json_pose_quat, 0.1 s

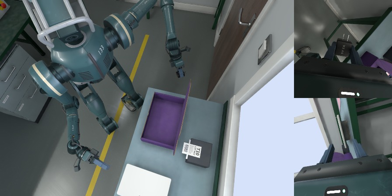R 488 -278 49, 93 34 -11, -10 -4 -99, 56. L 352 403 53, 43 -2 -90, 82 -41 40, 41. Base. Camera 706 -104 1024, -35 22 -91, 65 75 -6
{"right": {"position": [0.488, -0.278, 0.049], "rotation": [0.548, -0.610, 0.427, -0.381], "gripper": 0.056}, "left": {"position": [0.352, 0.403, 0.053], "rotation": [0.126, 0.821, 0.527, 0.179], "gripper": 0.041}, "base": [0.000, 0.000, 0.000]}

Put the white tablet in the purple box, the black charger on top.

{"left": {"position": [0.351, 0.403, 0.053], "gripper": 0.031}, "base": [0.007, -0.027, 0.057]}
